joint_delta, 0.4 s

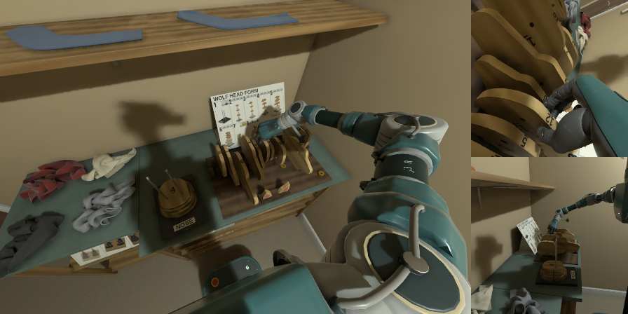R joints 74 65 -99 74 137 -47 -116, 575 -337 145, 41 0 -91, 0 100 0, 14, tips 15 30 124, 24 59 126, 6 60 125, -10 40 66, -21 39 60. Torso joints 807. Base. Head -20 53. Camera 123 -31 719, 56 -20 -80, -34 -94 0

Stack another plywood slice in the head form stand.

R506510500515492500510486t502523493i498493497m500489496r500500495l501501495 B500500500 E500500
